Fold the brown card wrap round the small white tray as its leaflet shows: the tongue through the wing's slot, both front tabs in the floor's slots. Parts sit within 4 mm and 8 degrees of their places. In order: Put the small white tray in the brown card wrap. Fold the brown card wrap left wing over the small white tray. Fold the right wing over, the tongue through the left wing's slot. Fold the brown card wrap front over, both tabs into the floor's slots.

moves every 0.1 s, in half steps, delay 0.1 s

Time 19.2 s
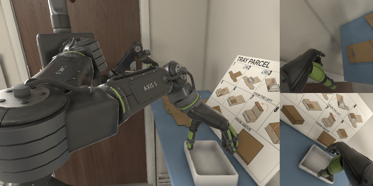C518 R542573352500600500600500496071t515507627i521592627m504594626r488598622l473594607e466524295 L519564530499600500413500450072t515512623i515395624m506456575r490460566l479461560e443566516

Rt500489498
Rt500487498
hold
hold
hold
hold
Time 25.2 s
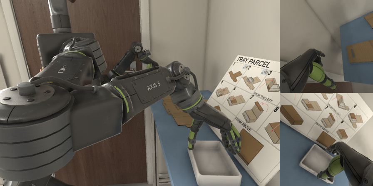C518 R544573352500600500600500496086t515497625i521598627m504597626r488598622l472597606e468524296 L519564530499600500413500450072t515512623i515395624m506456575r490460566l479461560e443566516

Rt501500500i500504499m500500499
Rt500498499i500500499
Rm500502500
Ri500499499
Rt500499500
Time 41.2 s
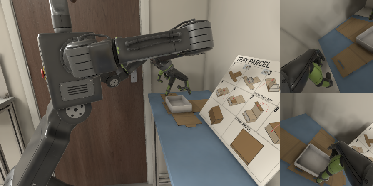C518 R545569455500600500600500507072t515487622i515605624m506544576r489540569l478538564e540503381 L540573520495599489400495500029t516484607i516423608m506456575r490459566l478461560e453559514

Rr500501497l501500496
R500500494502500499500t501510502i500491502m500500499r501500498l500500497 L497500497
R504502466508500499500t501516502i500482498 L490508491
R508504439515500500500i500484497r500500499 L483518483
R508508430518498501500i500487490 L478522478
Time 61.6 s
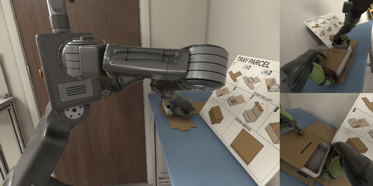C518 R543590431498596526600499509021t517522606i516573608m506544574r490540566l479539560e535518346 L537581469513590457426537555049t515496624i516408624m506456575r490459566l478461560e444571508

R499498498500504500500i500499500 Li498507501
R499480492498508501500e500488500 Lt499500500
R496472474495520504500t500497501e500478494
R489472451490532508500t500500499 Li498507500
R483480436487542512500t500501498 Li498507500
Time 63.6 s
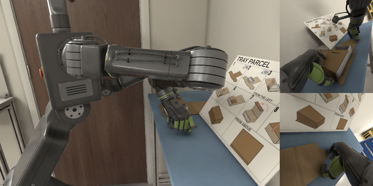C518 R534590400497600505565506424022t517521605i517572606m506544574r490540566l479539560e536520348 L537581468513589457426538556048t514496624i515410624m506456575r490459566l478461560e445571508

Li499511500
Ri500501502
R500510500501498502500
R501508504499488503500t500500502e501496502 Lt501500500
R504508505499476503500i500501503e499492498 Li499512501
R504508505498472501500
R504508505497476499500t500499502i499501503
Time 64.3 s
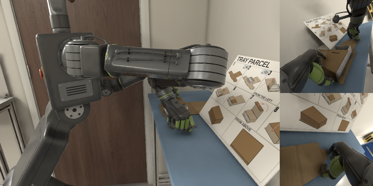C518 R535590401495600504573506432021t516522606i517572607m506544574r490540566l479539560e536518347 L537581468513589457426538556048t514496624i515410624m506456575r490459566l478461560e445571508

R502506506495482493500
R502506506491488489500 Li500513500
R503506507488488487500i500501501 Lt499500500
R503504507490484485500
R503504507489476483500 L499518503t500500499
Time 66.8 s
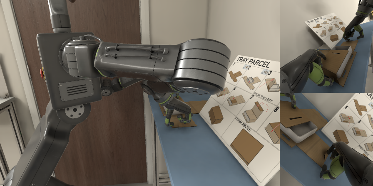C518 R536585406505600501598495521024t517520607i516575609m506544574r490540566l479539560e527514329 L538581470514589457425538554046t513495623i516412624m506456575r490459566l478461560e444571508

R539480469498508522500i499503499 Li501508500
R529502469511510517500i501498498
R514522475523512508500 Lt499500501i500507500
R502530484518508501500
R500528494
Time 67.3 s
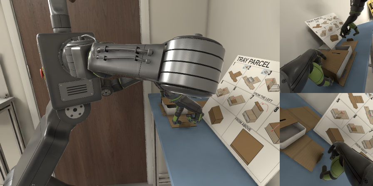C518 R542586400493599510599505513029t516516607i516578607m506544574r490540566l479539560e518514318 L538581469514589457425538555046t512495623i515412624m506456575r490459566l478461560e444571508

R498522501
R499516503
R499510503 Li501506501
R500506500
hold
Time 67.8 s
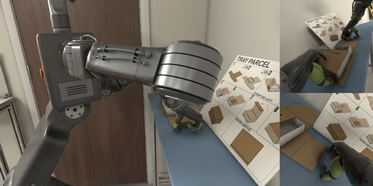C518 R542590400494599511599504513029t516516607i517577607m506544574r490540566l479539560e518515319 L537581469514589457425538555046t511495623i515411624m506456575r490459566l478461560e444571508

Ri499500501 Lt500501500
hold
Ri499501501
R498502501 Lt503500500
R499502509 Lt504500500
R503500518501498502500i499501502 Li501506501
R505500524 Lt500499500
R505498524500498500500
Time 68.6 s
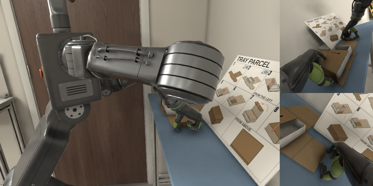C518 R542590402494599512599504513029t516516607i516577607m506544574r490540566l479539560e521515322 L537581469514589457425538555047t513496623i515411624m506456575r490459566l478461560e444571508

R502500514500498500500i499502501
hold
Lt501500500
hold
Ri499503501
R499498509 Lt502500500i501505501
R497494508
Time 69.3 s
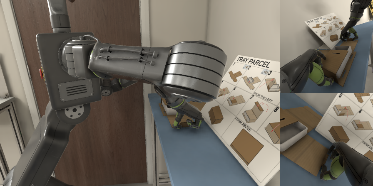C518 R543590404494599512599504513029t516516607i516576608m506544574r490540566l479539560e522515323 L537581469514589458425538555047t512496623i515411624m506456575r490459566l478461560e444571508

R499492509
R500490506 Lt502499500
R499486509e504490505 Lt501499500
R499482509i500501499 Lt500499500
R500476511 Lt499499500
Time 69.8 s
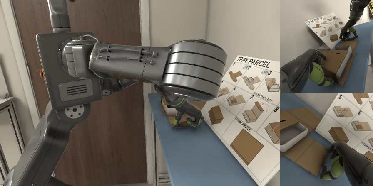C518 R543588404494599512599504513030t516516607i516578609m506544574r490540566l479539560e522514323 L537581469514589458425538555047t513495623i515411624m506456575r490459566l478461560e444570508

R499474513
R499470518 Lt498499500
R498468522
R498468527i500500501 Lt498499500
R497470531i500500501 Li502504501
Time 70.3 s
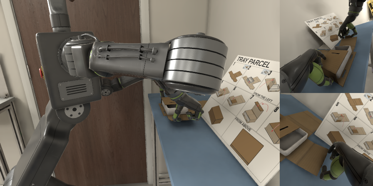C518 R543581406494599512599504513030t516516607i516578607m506544574r490540566l479539560e523512324 L537581469514589458425538555047t511495623i514411624m506456575r490459566l478461560e444570508

R496474532 Lt503500500
R495478530t500496505i499506509 Lt504501500
R497478514t500492512i499514518 Lt504501500
R499480496501496502500t501490515i500513518 Lt500501500i501505500
R499496481508494503500t500493511i501510512 Lt500501500
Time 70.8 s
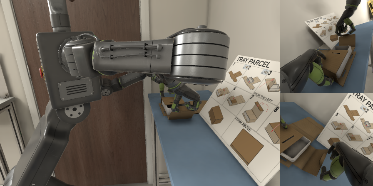C518 R542573410495599512599503513036t516511615i514580620m506544574r490540566l479539560e524510325 L537581469514589458425538554047t513495623i515410624m506456575r490459566l478461560e444570508

R500510472517490506500t499497505i504504504 Lt502501500
R498516464526488505500i502500500
R496516463529490503500t499498500i500500498 Lt502500500
R494518468529494503500t500498500
R496520478526496505500i499501498e441512459 Lt498499500i500507501
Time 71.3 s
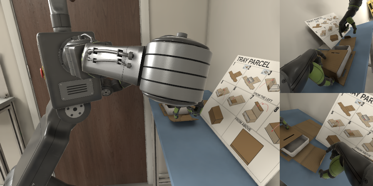C518 R542576403490595531598503522046t515505623i516588625m506544574r490540566l479539560e506514308 L537581469514589457425538555049t514496623i516410624m506456575r490459566l478461560e444570508

R498524484524498506500e455510473
R499528487522500506500e464508480
R497530488522500506500 Lt502500500
R498528490520500507500 Li501508501
R498518494512500504500 Lt501500500
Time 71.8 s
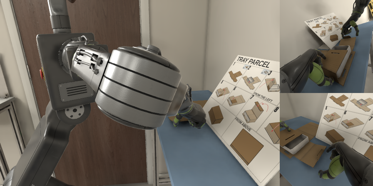C518 R540584400484584552597504524047t515504623i515589624m506544574r490540566l479539560e497516303 L537581469514589457425538555048t513496623i515410624m506456575r490459566l478461560e444571508

hold
R500500500
Li501508501
hold
Lt501500500
hold
R500500500
Li501509501
hold
Lt501499500
hold
R503500512504498500500 L495518498503498507500
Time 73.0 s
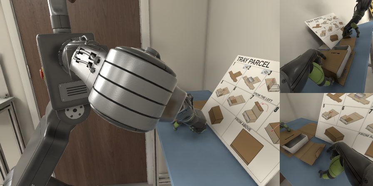C518 R541585399484583553597504524047t515504623i515589624m506544574r490540566l479539560e497516303 L537581469514589457425538555048t514496623i515410624m506456575r490459566l478461560e444571508

R511502532512496502500 L494516502501492508500t500499500
R510504548516494502500 L495514504499490507500t499499500
R504502552518498501500 L494514507499488507500t499500500
R496498553515500500500 L495512509500488506500t499500500i499510500
R495494552 L495512509502492506500
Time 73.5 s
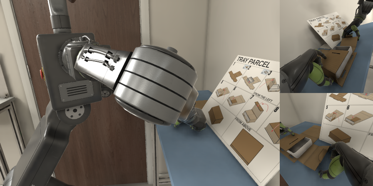C518 R542586410481576563596502526047t515504623i515589624m506544574r490540566l479539560e507516309 L537581469516589456421538548047t511495623i518409625m506456575r490459566l478461560e442573508

R496488545500502500500 L497510508502494506500i498511499
R495482536496504500500 L497512508t501501500i497511499
R495478530491506499500
R495472530488508496500 Li497511500
R494470533485508495500i500501501 Li497511500
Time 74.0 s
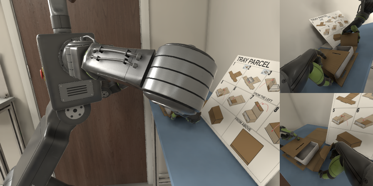C518 R542581420485578561598502522047t515504623i514589624m506544574r490540566l479539560e515515316 L537581470517588457420538546047t510495623i516410624m506456575r490459566l478461560e441573508

R493470537481510495500 Li497511500
R493472542477510496500i501500501
R493474546474510495500 Li498511501
R492476544474510495500i502499500
R492478540475510497500e550464588 Li499511501
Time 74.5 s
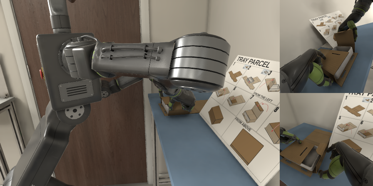C518 R541575428494588546599501512048t515504623i514590624m506544574r490540566l479539560e529510333 L537581470518588457420538546047t510496623i514411624m506456575r490459566l478461560e441573508

R494480535478508498500i502499500 Lt501500501
R496484534482504499500
R497488531487500499500t498500500
R497488529t500500501i501500500
R497488529
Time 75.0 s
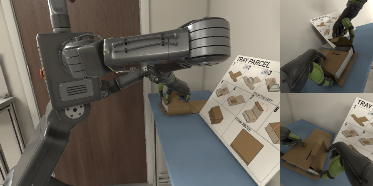C518 R540571436497595531600500507047t514504623i515589624m506544574r490540566l479539560e536504350 L537580470518588457420538545047t510496624i514411624m506456575r490459566l478461560e441573508

R497492529t501500500
R497498525 L497514503
R497506519i501499500 L497510503t502499500i500510500
R499510513 L497508503502496506500
R497510510 L495504504500494506500t501499500
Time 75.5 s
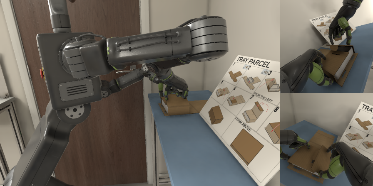C518 R539571443497595531600500507047t515504623i515589624m506544574r490540566l479539560e538504356 L537580471518588457419538545047t511496624i514412624m506456575r490459566l478461560e441573508

R497506508t497500500 L493504505500492506500i500509500
R497502503t500501500 L494504507500492506500i500508500
Rt499500500 L492504507500490504500t501498500
L492504507500488504500
L491504510500486504500i500507500
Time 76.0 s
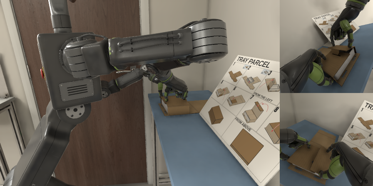C518 R540572444497595531600501508047t514504623i516589624m506544574r490540566l479539560e538505357 L536580472519588457416537539046t510495624i515412624m506456575r490459566l478461560e438574508

L492504512498484505500
Rt501500500i499500500 L492504512499486503500i500506500
R498500501 L495504509501492502500t501500500
Lt503501500i499505500
Lt504502500
